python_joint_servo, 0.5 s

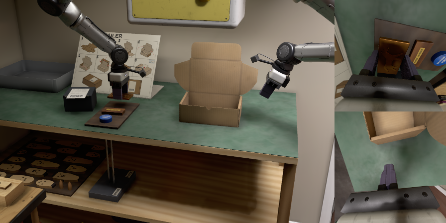R joints 17 55 -56 114 63 -59 -47, 334 -221 971, -2 42 -91, 100 3 0, 0. L joints 55 62 -109 100 57 -47 -33, 351 380 903, 0 0 -100, -100 -3 0, 56. Torso joints 741. Base. Camera -1067 -268 1468, 88 27 -39, 29 -96 -1
right.servo_j([0.301, 0.963, -0.974, 1.996, 1.102, -1.038, -0.818])
right.gripper.move(0.000)
left.servo_j([0.952, 1.074, -1.897, 1.744, 0.993, -0.816, -0.581])
left.gripper.move(0.056)
torso.move(0.741)
base.move(0.000, 0.000, 0.000)

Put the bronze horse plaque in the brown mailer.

right.servo_j([0.302, 0.962, -0.974, 1.994, 1.102, -1.039, -0.819])
left.servo_j([0.997, 1.074, -1.841, 2.009, 0.915, -1.037, -0.083])
left.gripper.move(0.048)
